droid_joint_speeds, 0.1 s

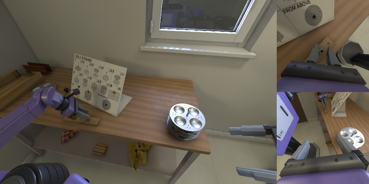R joints 139 82 59 128 129 74 -84, 364 -140 1091, -5 83 -56, 98 14 12, 94. L joints 111 125 71 119 78 84 -72, 357 484 886, 41 -34 -85, -64 -76 0, 29. Torso joints 689. Base. Head 27 41. Camera 125 38 1413, 67 34 -66, 45 -89 0

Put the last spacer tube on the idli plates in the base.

[0.00, 0.00, 0.00, 0.00, 0.00, 0.00, 0.00, 0.00, 0.02, -0.01, -0.21, -0.08, 0.01, -0.19, -0.04, 0.69, 0.000, 0.000, 0.000, 0.00, 0.00, 0.00]
